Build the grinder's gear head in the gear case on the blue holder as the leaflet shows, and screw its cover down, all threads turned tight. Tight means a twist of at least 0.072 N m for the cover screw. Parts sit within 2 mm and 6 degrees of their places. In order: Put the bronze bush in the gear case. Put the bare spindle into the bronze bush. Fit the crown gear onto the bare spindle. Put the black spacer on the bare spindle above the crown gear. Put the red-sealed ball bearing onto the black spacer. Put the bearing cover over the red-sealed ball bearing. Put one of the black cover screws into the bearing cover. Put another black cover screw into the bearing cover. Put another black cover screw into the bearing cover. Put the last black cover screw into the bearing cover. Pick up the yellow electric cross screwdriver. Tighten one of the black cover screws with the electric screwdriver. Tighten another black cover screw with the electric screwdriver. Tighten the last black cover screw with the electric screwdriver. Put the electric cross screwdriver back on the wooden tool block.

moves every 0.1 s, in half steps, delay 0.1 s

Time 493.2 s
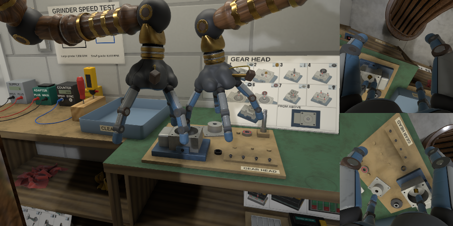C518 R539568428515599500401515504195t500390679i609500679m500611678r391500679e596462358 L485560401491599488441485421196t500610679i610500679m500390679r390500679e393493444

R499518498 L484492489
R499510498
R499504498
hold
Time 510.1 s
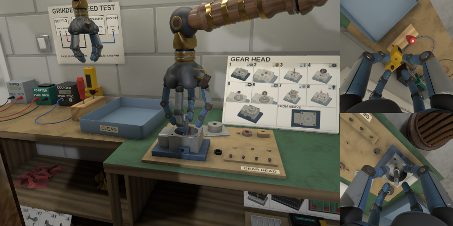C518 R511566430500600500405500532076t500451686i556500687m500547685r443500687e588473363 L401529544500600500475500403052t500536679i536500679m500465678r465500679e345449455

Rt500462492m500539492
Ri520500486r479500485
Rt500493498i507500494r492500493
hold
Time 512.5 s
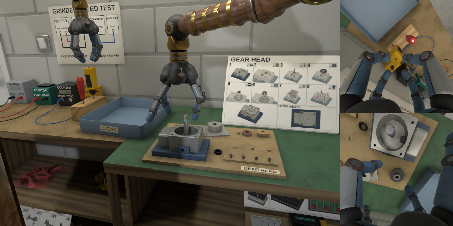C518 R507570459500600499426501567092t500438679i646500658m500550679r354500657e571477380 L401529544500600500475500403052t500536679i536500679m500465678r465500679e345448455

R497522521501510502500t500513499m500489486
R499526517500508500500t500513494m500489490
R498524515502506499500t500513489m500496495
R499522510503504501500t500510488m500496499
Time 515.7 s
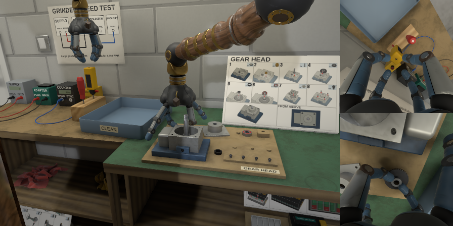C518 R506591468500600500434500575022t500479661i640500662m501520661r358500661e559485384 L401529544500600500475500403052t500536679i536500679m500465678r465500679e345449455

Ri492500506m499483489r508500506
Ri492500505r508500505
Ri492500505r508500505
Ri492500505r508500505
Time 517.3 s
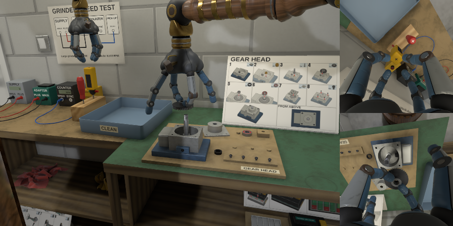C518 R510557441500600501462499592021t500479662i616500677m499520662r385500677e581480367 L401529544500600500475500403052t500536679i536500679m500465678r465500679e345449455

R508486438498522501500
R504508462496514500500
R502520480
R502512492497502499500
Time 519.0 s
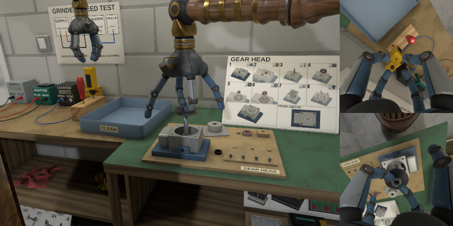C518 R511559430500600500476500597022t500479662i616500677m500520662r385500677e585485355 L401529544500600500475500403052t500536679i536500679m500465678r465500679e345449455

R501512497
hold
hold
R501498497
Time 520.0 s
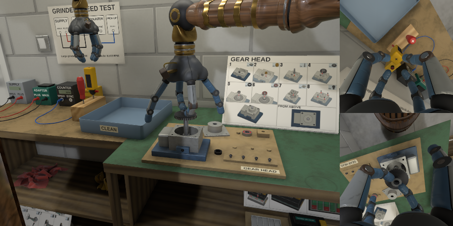C518 R511562430500600500476500597022t500479662i616500677m500520662r385500677e584486355 L401529544500600500475500403052t500536679i536500679m500465678r465500679e345449455

R501544497
R501544497e490510499
R501538497e491508501
R501526497e494508501
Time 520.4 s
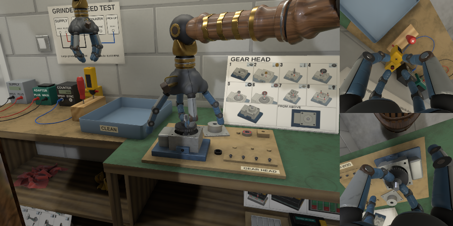C518 R512572430500600500476501597021t500479662i616500677m500520662r385500677e582490354 L401529544500600500475500403052t500536679i536500679m500465678r465500679e345449455

R501516497e496506500
hold
hold
hold
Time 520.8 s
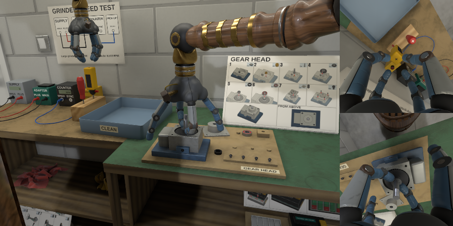C518 R511576430500600500476500597022t500479662i616500677m500520662r385500677e581491353 L401529544500600500475500403052t500536679i536500679m500465678r465500679e345448455

R501500497t500506496m501491494
Rt500499500m500499500
Rm500501500
Rt500498500m500502500
Rt500498500m500502500
Rt500497500m500503500
Rt500494501i512500494m500507501r487500494
Rt500493501i520500489m500508501r479500489
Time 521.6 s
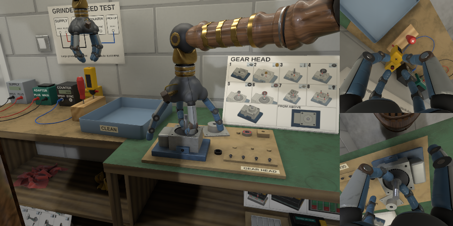C518 R511577430500600500476500597028t500476662i616500677m500523661r384500677e581491353 L401529544500600500475500403052t500536679i536500679m500465678r465500679e345449455

Rt500494501i520500488m500508501r480500488
Rt500495501i517500488m500506501r485500490
R501490497t500497501i512500491m500504502r489500491
R501474497t500500501i509500493m500501501r491500493
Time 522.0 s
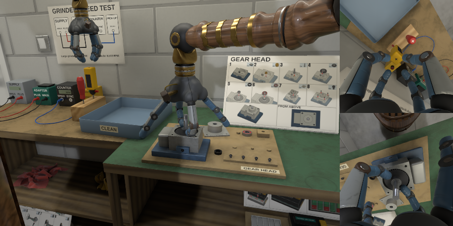C518 R511576430500600500476500597042t500469662i639500663m500531662r361500664e581491353 L401529544500600500475500403052t500536679i536500679m500465678r465500679e345449455

R506456499502504499500t500505498i501500499m500494497r498500498
R514446496503512501500t500510495i496500504m500487493r505500504
R524454497503520501500t500507497i496500503m500490495r505500504
R534472498503528501500t500498504i501500500m500501503r501500500
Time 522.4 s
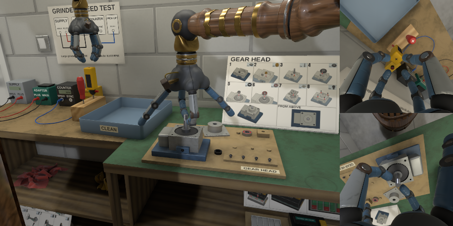C518 R513567430500600501482499598029t500475660i642500661m500524659r359500662e583489352 L401529544500600500475500403052t500536679i536500679m500465678r465500679e345449455

R541490498502534499500t500488510i504500497m500514511r495500496e508504479
R541504498503536498500t500485510i505500496m500518513r493500495
R542512500504536500500t500488507m500513508
R544518498504536500500t500494503
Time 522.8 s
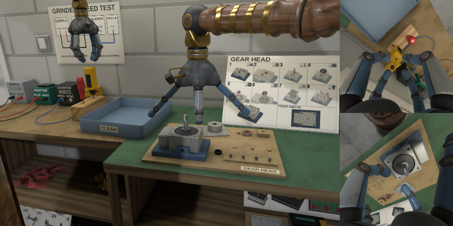C518 R522566430501600503508497600053t500464669i646500658m500536669r354500658e585490346 L401529544500600500475500403052t500536679i536500679m500465678r465500679e345449455

R544518498505536497500t500499501
R543518497505536497500
R544518498506536499500t500498501e495516473
R541518498504536500500t500501498
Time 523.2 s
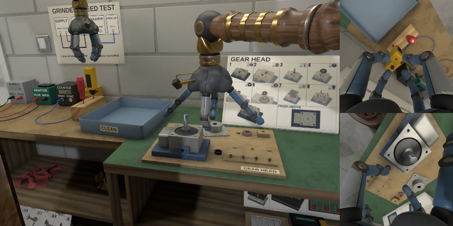C518 R532570431503600506535493593059t500461671i646500658m500539671r355500658e584495338 L401529544500600500475500403052t500536679i536500679m500465678r465500679e345449455

R541520498503534498500t500500499
R538524497503532498500
R529528498504526500500
R520532497503516498500
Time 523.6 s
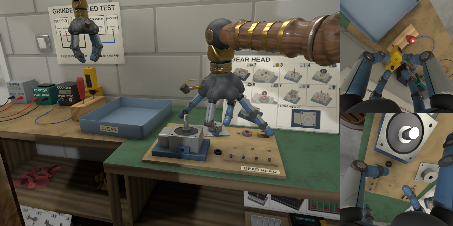C518 R540575431506600507558491581059t500461670i646500658m500539671r355500658e582499332 L401529544500600500475500403052t500536679i536500679m500465678r465500679e345449455

R508526497502506499500
R503512498502502499500
hold
hold
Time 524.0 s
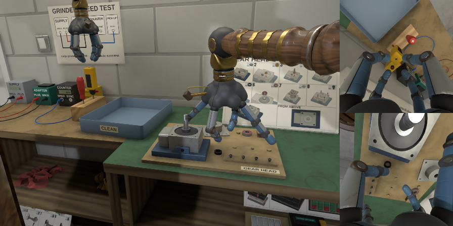C518 R542580431507599508562490578059t500461670i646500658m500539671r355500659e580502330 L401529544500600500475500403052t500536679i536500679m500465678r465500679e345449455

R503506501t500497504m500503504
R504514502t500491508m500508508
R505518504e499498513
R505518504t500495504m500505504
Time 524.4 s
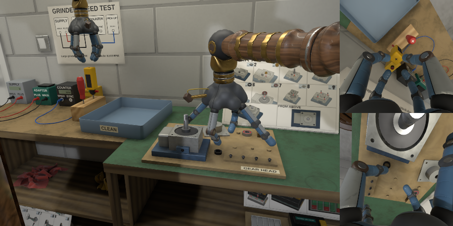C518 R542582432507599508562489578071t500455676i646500658m500545676r355500659e579502330 L401529544500600500475500403052t500536679i536500679m500465678r465500679e345449455

R505518504
R504516502
R502514499
R502510496
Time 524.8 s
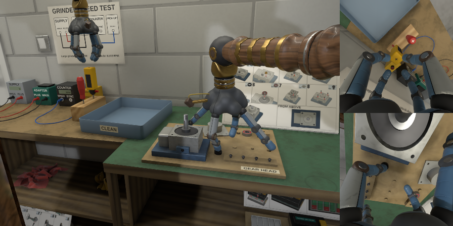C518 R543586433507599508562490578076t500452679i646500658m500548678r355500659e579503331 L401529544500600500475500403052t500536679i536500679m500465678r465500679e345449455

R513506494
R524502492
R529500494
R531500493
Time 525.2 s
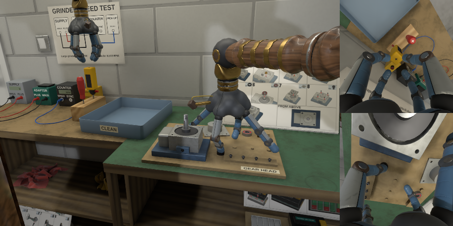C518 R546587432507599508562489578076t500452678i646500658m500548678r355500659e579503330 L401529544500600500475500403052t500536679i536500679m500465678r465500679e345449455

R531500493t500500501
R530500491
R530498491e512488497
R531500493e513488499
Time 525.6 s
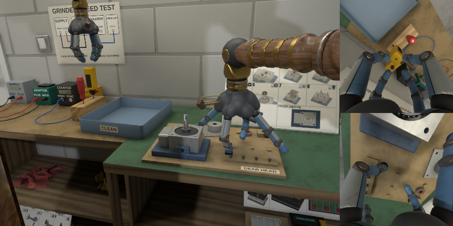C518 R552587431506599508562490578076t500452679i646500658m500548678r355500659e581502327 L401529544500600500475500403052t500536679i536500679m500465678r465500679e345449455

R531500493
R528498492
R517486494
R505474497500502500500t500501499m500498500
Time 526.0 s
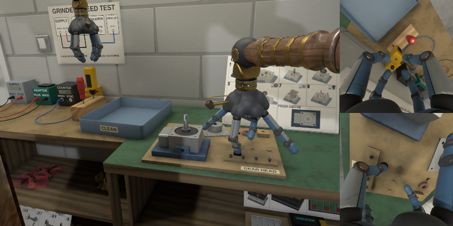C518 R559586430507599508562490578076t500452679i646500658m500548678r355500659e583500325 L401529544500600500475500403052t500536679i536500679m500465678r465500679e345449455

R497476495500508500500m500492493
R496484493501516502500m500489488
R494492490499526503500m500488486
R493496488498532504500m500489491e482516502
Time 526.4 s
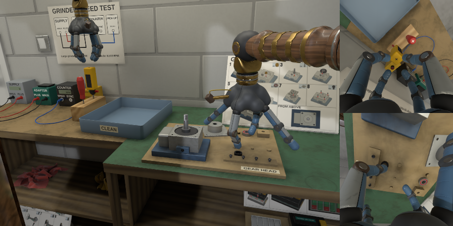C518 R558582429506599508569490572065t500453678i646500658m500538670r355500659e583500324 L401529544500600500475500403052t500536679i536500679m500465678r465500679e345449455

R490498487499534503500m500501500e480518503
R491500489499536503500t500508498i498500501m500496498r501500500e477522500
R492502486499536503500t500504497i500500499m500496499r499500499e474524500
R493502485498536504500t500507491i501500499m500498498
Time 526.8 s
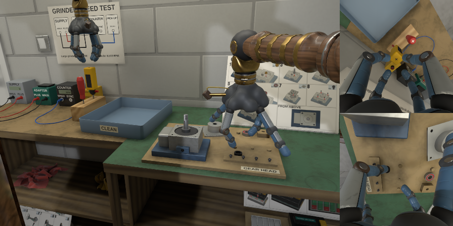C518 R556582427505600505586493551056t500457677i644500659m500532665r357500660e579505322 L401529544500600500475500403052t500536679i536500679m500465678r465500679e345449455

R492502486498536504500t500508488m500496499
R493502488499536503500t500510488
R492502486499536503500t500511493
R492502486499536503500t500505499i498500501m500495497r499500498e476518499
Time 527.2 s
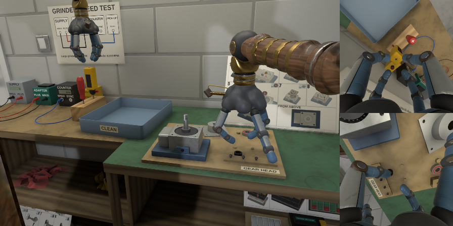C518 R554583425503600503597496525041t500468664i646500657m500528663r356500659e572510320 L401529544500600500475500403052t500536679i536500679m500465678r465500679e345449455

R492502486499536503500t500503500i494500505m500487493r502500501
R493502488498534504500t500497499i501500500m500500501r498500498
R493502488498532504500t500499499m500503502
R494502487498532501500t500502500m500507504
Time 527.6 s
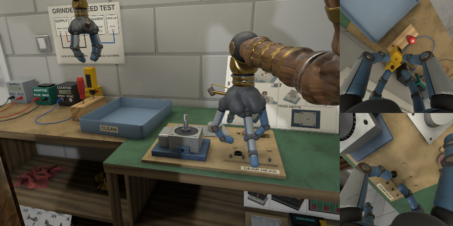C518 R552583422501600501600499498032t500470663i644500659m500522660r360500663e566515318 L401529544500600500475500403052t500536679i536500679m500465678r465500679e345449455

R495500489498524501500
R496500493500516500500r495500496
R498500497500508500500
hold
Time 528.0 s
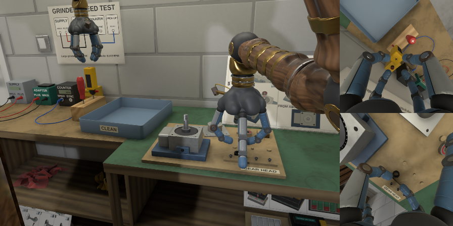C518 R551584421500600500598500481034t500473663i646500657m500527663r356500659e560518316 L401529544500600500475500403052t500536679i536500679m500465678r465500679e345449455

Rr499500499
hold
hold
R501512494e504498502
R501526494e501500502
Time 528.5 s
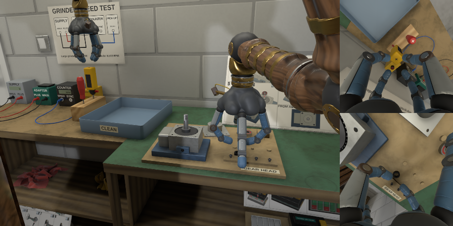C518 R551584421500600500598500481034t500473663i646500657m500527663r354500658e560519317 L401529544500600500475500403052t500536679i536500679m500465678r465500679e345449455

R501534494e497502502
R501536494
R501530497
R501520497
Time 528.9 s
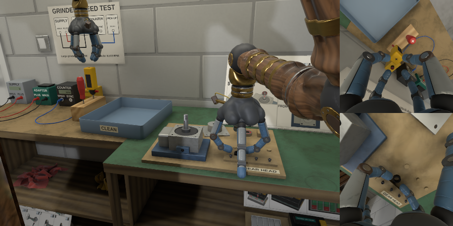C518 R551592420500600500598500481034t500473663i646500657m500527663r354500658e559519316 L401529544500600500475500403052t500536679i536500679m500465678r465500679e345449455

hold
hold
hold
Rt500503500m500497500
Rt500505500m500495500
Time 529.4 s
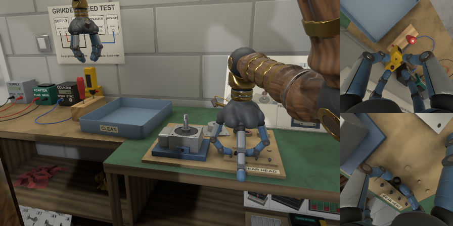C518 R551593420500600500598500481034t500473663i646500657m500527663r354500658e558520316 L401529544500600500475500403052t500536679i536500679m500465678r465500679e345449455

Rt500505500m500495500
Rt500505500m500495500
Rt500505500m500495500
Rt500505500m500495500
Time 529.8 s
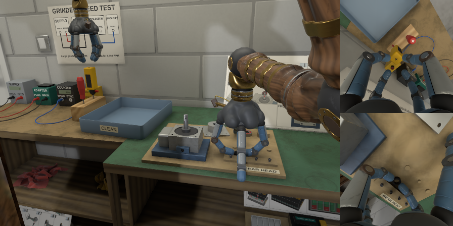C518 R551593420500600500598500481022t500479663i646500657m500521663r354500658e559520316 L401529544500600500475500403052t500536679i536500679m500465678r465500679e345449455

Rt500500499m500499499
R501502497t500502498i497500503m500496497r503500502
Rt500503497i492500506m500494495r507500506
Rr508500506
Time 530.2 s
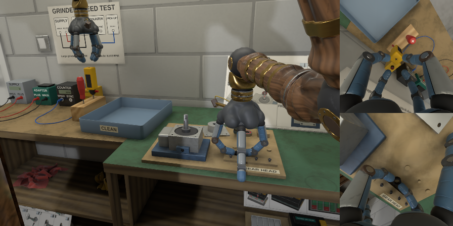C518 R551593420500600500598500481020t500481663i645500658m500520663r356500659e559520316 L401529544500600500475500403052t500536679i536500679m500465678r465500679e345449455

Ri492500506r508500506
Ri492500506m500496498r508500506
Rt500502499i492500505m500497499r508500505
Ri492500505r508500505
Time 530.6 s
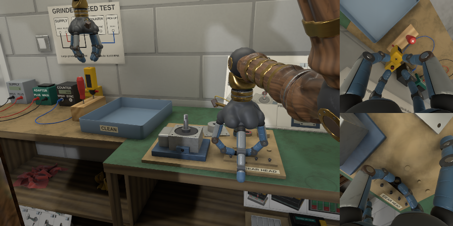C518 R551593421500600500598500481019t500481662i637500664m500520662r366500666e558520316 L401529544500600500475500403052t500536679i536500679m500465678r465500679e345449455

Ri492500505m500496498r508500505
R501498497t500503498m500495497r507500504
R500484496i493500505m500494497r508500504
R498464497498498501500t500504498i492500505r508500504
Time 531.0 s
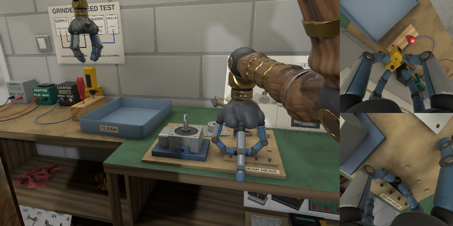C518 R551593421500600501598500481019t500481663i633500667m500520663r375500672e558520316 L401529544500600500475500403052t500536679i536500679m500465678r465500679e345449455

R488438500498490501500t500503498i492500504m500495497r506500503e522486517
R476422503500482500500t500502499i494500504m500498499r500500501e529482524
R461426506500474500500i499500501r494500497e526480531
R449440509498466501500i503500499m500498499r492500496e524480539
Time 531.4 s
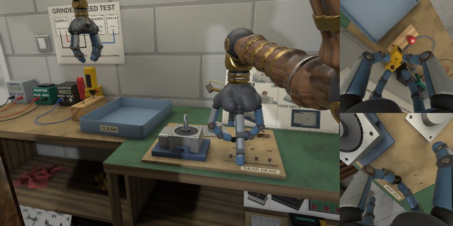C518 R547579421500600501600500491018t500481662i624500672m500519662r380500675e562518317 L401529544500600500475500403052t500536679i536500679m500465678r465500679e345449455

R444452512498464501500m500497498r495500497e520482544
R446462512500464500500t500503498i501500500r499500499e518482543
R445464511500462500500i497500502m500496497r503500502
R444464509500462500500i494500503r505500503
